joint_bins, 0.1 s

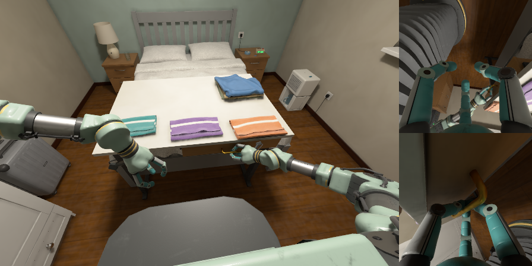R joints 33 54 -68 88 -122 13 16, 544 -263 747, 63 47 -61, -70 0 -72, 0, tips 0 -7 146, 5 2 145, -4 4 146. L joints 101 39 -124 122 -98 55 91, 375 117 915, -13 -31 -94, 83 48 -27, 40, tips 0 28 147, 24 -14 147, -24 -14 147. Torso joints 401. Base. Head -8 48. Camera 104 -12 1434, 66 -9 -75, -14 -99 0

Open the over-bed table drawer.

124 129 132 131 124 129 130 65 128 128 128 128 128 128 128 128 128 128 128 128 128 128 128 128 72 128 128 128 128 128 128 128 128 128 128 128 128 128 128 128
